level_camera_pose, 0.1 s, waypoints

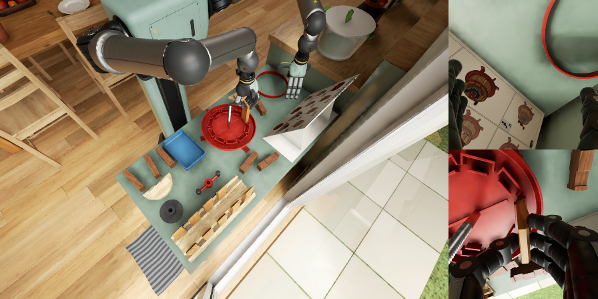R 111 731 601, 9 100 2, 90 -8 44, 7, tips 0 -12 145, 23 13 146, 0 13 146, -23 13 146. L 351 777 764, 1 100 0, 6 0 100, 126, tips 0 76 145, 23 -74 147, 0 -74 147, -23 -74 147. Base. Camera 912, 2 89 45, 100 -2 0
R528683400509600502590492544007t500500500i500500500m500500500r500500500 L588694441501600500506500600126t500500500i500500500m500500500r500500500 B500500500

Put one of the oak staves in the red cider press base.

R528684400508600503590492544000t500508497i500496499m500497499r500497499 L588694441500600499507501600126 B501500500
